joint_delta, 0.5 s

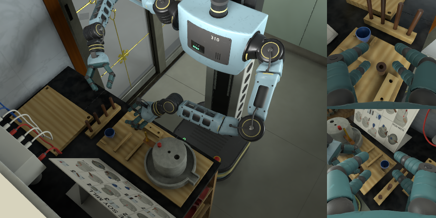R joints 68 100 -70 126 -59 33 -124, 473 -268 1040, 60 60 -53, 71 -71 0, 41, tips 19 -28 131, 19 29 132, -19 28 131, -19 -28 131. L joints 60 21 -84 105 -145 42 -57, 460 -148 895, 40 -71 -58, -87 -49 0, 42, tips 19 29 131, 19 -29 131, -19 -29 131, -19 28 131. Torso joints 670. Base. Camera 891 457 1996, -41 -39 -83, -61 79 -8

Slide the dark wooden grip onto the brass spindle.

R500500500500501500499501t500500500i500500500m500500500r500500500 L476497489475476473497499t500500500i500500500m500501500r500500500 B500500500
